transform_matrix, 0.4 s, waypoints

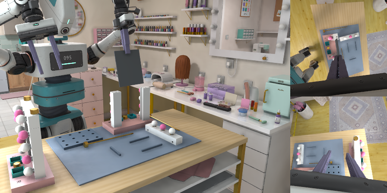R 539 -330 367, 44 0 -90, -43 -88 -21, 55. L 489 111 391, 23 -6 -97, 92 -30 24, 3. Base. Camera 1338 -791 503, -61 75 -27, 78 63 1
right matrix: 0.790 -0.430 0.438 0.539 -0.479 -0.878 0.001 -0.330 0.384 -0.210 -0.899 0.367; gripper: 0.055
left matrix: 0.305 0.924 0.232 0.489 0.952 -0.298 -0.063 0.111 0.011 0.240 -0.971 0.391; gripper: 0.003
base: 0.000 0.000 0.000

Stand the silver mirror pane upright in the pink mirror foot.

right matrix: 0.789 -0.431 0.438 0.540 -0.478 -0.878 -0.002 -0.329 0.385 -0.208 -0.899 0.366
left matrix: 0.275 0.934 0.227 0.484 0.961 -0.263 -0.082 0.108 -0.016 0.240 -0.971 0.379; gripper: 0.000
